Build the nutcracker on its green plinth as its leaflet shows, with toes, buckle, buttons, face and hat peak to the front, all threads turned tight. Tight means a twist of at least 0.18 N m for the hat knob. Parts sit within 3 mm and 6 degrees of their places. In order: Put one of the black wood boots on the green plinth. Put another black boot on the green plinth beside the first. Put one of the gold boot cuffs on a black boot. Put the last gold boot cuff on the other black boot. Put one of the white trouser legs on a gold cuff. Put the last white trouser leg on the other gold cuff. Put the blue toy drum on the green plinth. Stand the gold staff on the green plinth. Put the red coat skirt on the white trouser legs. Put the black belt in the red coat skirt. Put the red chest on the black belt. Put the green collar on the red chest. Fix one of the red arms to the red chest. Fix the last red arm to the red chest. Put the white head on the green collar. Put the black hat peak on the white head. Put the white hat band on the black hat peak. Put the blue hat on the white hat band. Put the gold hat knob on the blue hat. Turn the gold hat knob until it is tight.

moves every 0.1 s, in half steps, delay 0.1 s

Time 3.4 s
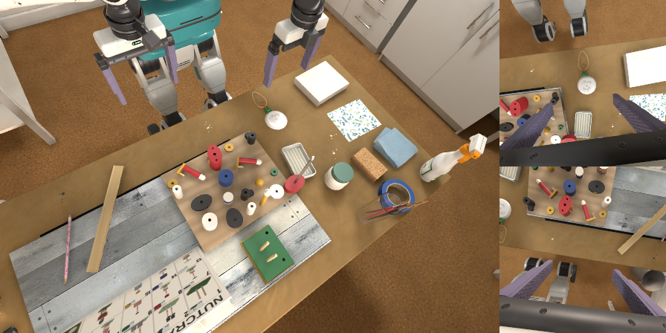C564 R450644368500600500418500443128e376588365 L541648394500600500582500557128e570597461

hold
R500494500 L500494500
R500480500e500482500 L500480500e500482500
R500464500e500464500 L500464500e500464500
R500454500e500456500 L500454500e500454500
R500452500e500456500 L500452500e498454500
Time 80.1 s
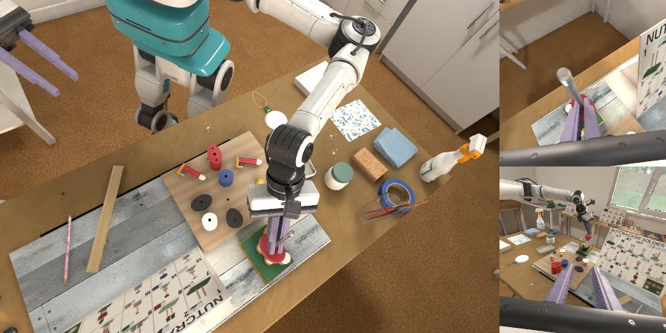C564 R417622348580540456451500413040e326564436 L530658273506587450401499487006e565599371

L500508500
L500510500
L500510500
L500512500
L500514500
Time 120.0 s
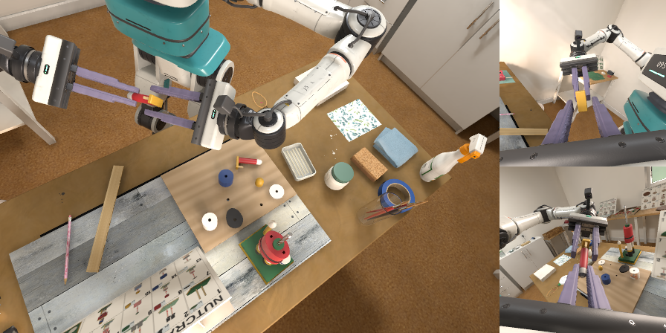C564 R451628348595530494480547414016e346572406 L458625345409523535521453586032e568597377

hold
hold
R500498500500500500519
hold
hold
R500500500
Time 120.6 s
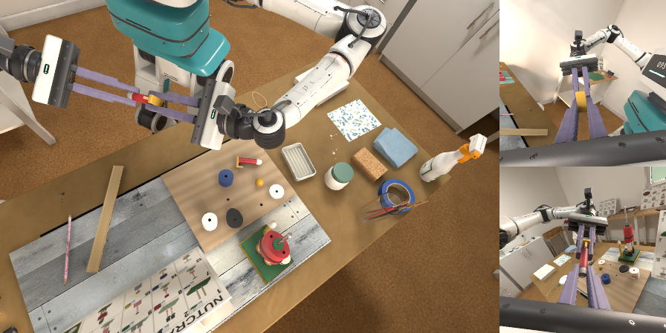C564 R451627348595530494479547414016e347572406 L458625345409523535521453586017e568597377

hold
hold
R496498499
R476494501
R451486503498502502500
R424478505489508505500
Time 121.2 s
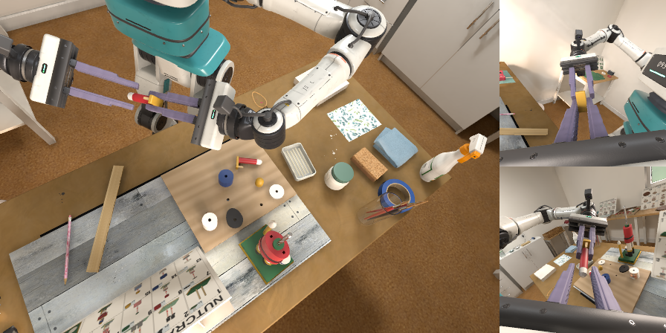C564 R449627348595530494479547414035e345572407 L458625345409523535521453586017e568597378

R412474506478512509500 L502500498500498500500
R421486501469516516500 L514504486499490494500
R440498497465520519505 L531512470496480487500
R446500496463520521500 L547518454495468479500
R442494498465520521500 L557522444496456473500
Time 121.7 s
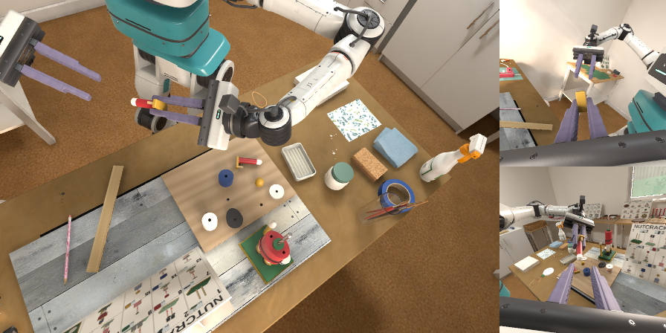C564 R429623349590536474464525410035e332566423 L462627342408528527512453587017e570601382

R447492500475516517500 L559524440497450467500e513556566
R460494500484510512500 L557524444499446465500e504546553
R478498499 L554522445503446466500e502530539
L552522449507446465500e501512518
R500500498500500500500 L552520451509446465500e500496498
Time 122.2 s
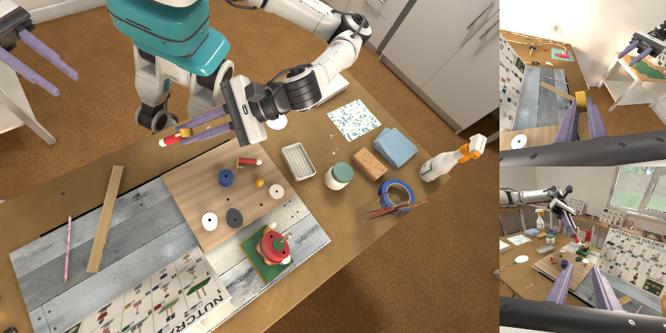C564 R417621348580540455451500413040e326564436 L477633327417554485459458581017e573614398

L549520453513446467500e501480482
L549522455516446470500e497478467
L549520455518446470500e495466453
L549520455522446473500
L549522457526446475500
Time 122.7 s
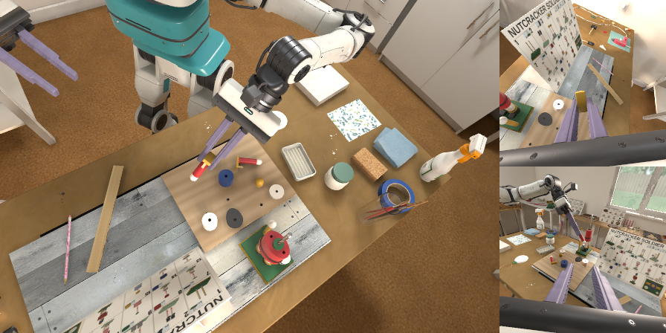C564 R417621348580540455451500413040e326564436 L491638314452578461415469543017e572610392

L548522458527446480500
L550522459529446482500
L553524457531446484500
L553524457532446486500
L555524453532446490500
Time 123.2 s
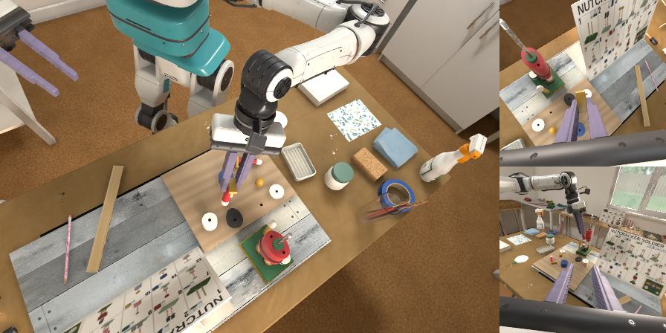C564 R417621348580540455451500413040e326564436 L504644302487594469402483489017e567593375

L558522450531448492500e449440444
L554514447527456496500e445442448
L546502446522462499500e442452451
R500500502 L535500456516472500500e449468460
L525500467508482499500e462480472
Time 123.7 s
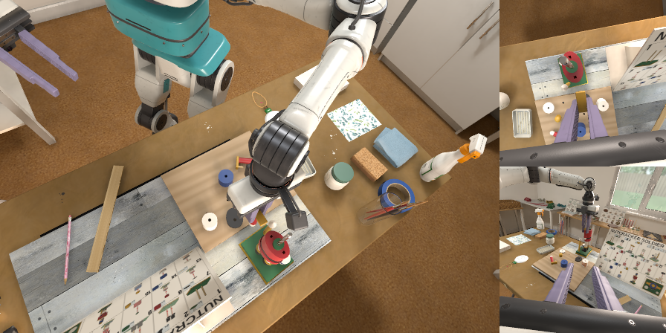C564 R417621348580540455451500413040e326564436 L519649289500600495417497445017e552577359

L515500482502492500500
hold
hold
hold
L502500498502500500500
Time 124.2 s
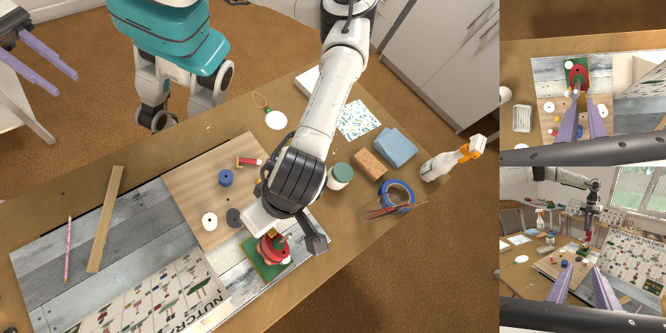C564 R417621348580540455451500413040e326564436 L522649285499600499422499438017e548575356

L505502497
L502506498502500500500e492492497
L500506500e494490499
L500506500e498496500
L500508500
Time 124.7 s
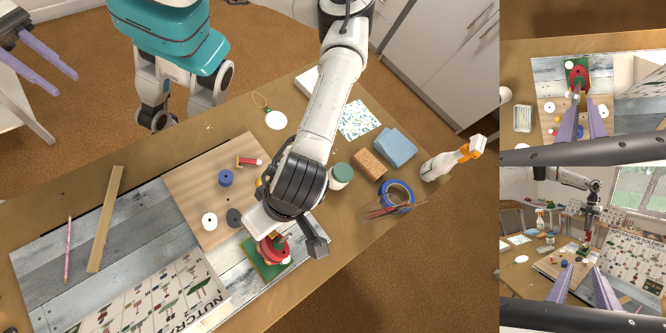C564 R417621348580540455451500413040e326564436 L523650284499600501422500438017e546574355

L500510500
L500512500
L500516500
L502520500
L502514500
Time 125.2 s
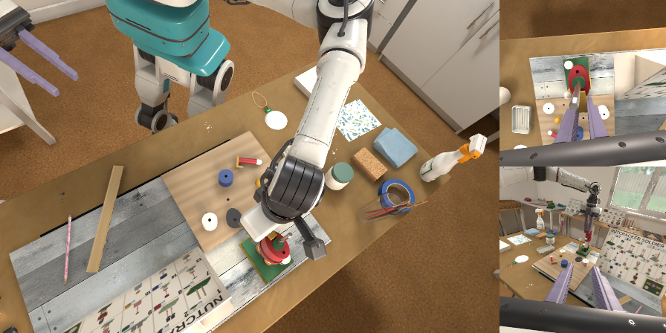C564 R417621348580540455451500413040e326564436 L523653284499600501422500438017e546574355

hold
hold
L500502500500500500515
hold
hold
hold
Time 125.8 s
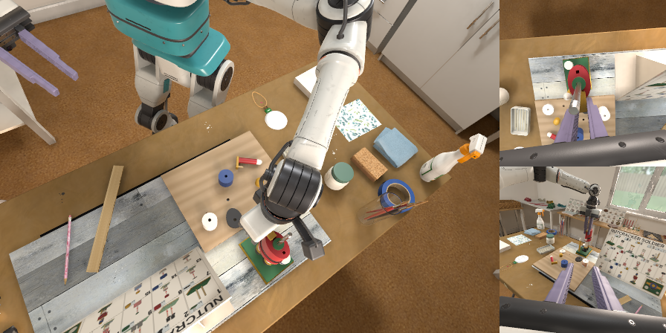C564 R417621348580540455451500413040e326564436 L523654284500600500422500438019e546575355

hold
hold
L490494511
L478488529500498500500
L467490558500490500500
